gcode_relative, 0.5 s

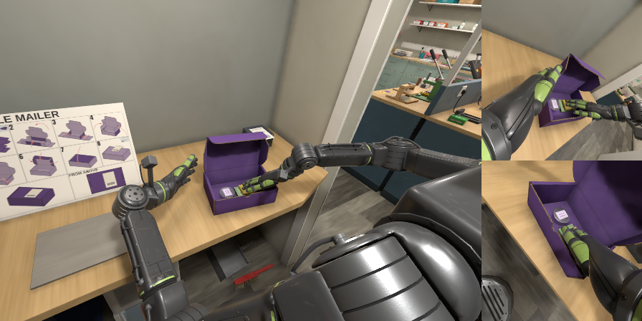R 466 42 891, -20 -2 -98, 85 49 -18, 31, tips 56 104 74, 27 143 97, 5 157 97, -18 146 97, -40 123 85. L 503 255 1012, -13 -96 -25, -99 11 11, 29, tips 55 -104 74, 27 -144 96, 5 -153 102, -18 -145 98, -39 -123 85. Base. Camera 8 404 1454, 73 -37 -58, -39 -91 10

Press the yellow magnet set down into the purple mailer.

T1 G91 G1 X-0.4 Y-0.3 Z-4.5 A0.0 B0.0 C0.0 S27.2
T1 M100 (middle) -0.3 -2.1 3.7
T1 M100 (ring) 0.0 -1.5 0.6
T2 G91 G1 X-0.1 Y0.1 Z0.2 A0.0 B0.0 C0.0 S29.0
